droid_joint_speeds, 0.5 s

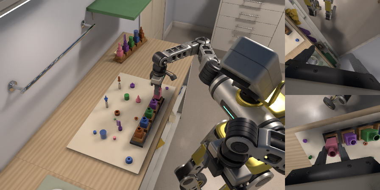R joints 111 119 -110 136 -98 97 -120, 209 -422 917, -1 0 -100, 67 74 -1, 35. L joints -13 136 45 106 -40 97 -137, 329 234 1204, 0 0 -100, 0 100 0, 110. Torso joints 395. Base. Camera 640 445 1837, -26 -66 -70, -94 35 1

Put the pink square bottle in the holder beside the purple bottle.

[-0.03, 0.01, -0.05, -0.01, -0.05, -0.07, -0.01, 0.78, 0.00, 0.00, 0.00, 0.00, 0.00, 0.00, 0.00, 0.00, 0.000, 0.000, 0.000, 0.000]
